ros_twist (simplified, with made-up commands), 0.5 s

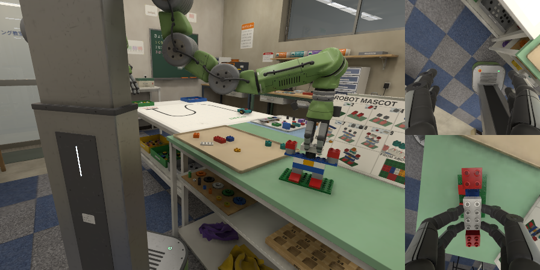R 101 -677 132, 0 0 -100, 94 -33 0, 25, tips 18 -20 146, 18 21 146, -18 20 146, -18 -21 146. L 396 229 241, 0 0 -100, 0 -100 0, 126, tips 18 74 147, 18 -74 147, -18 -74 147, -18 74 147. Base. Camera -630 -495 369, 92 25 -30, 27 -96 1

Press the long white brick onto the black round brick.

right_twist: {linear: {x: -0.007, y: -0.001, z: -0.002}, angular: {x: 0.00, y: 0.00, z: 0.00}}
right_gripper: {position: 0.010}
right_thumb: {thumb_x: 0.000, thumb_y: 0.000, thumb_z: 0.000}
right_index: {index_x: 0.000, index_y: 0.000, index_z: 0.000}
right_middle: {middle_x: 0.000, middle_y: 0.000, middle_z: 0.000}
right_ring: {ring_x: 0.000, ring_y: 0.000, ring_z: 0.000}
left_twist: {linear: {x: 0.000, y: 0.000, z: 0.000}, angular: {x: 0.00, y: 0.00, z: 0.00}}
left_gripper: {position: 0.126}
left_thumb: {thumb_x: 0.000, thumb_y: 0.000, thumb_z: 0.000}
left_index: {index_x: 0.000, index_y: 0.000, index_z: 0.000}
left_middle: {middle_x: 0.000, middle_y: 0.000, middle_z: 0.000}
left_ring: {ring_x: 0.000, ring_y: 0.000, ring_z: 0.000}
cmd_vel: {linear: {x: 0.000, y: 0.000}, angular: {z: 0.000}}
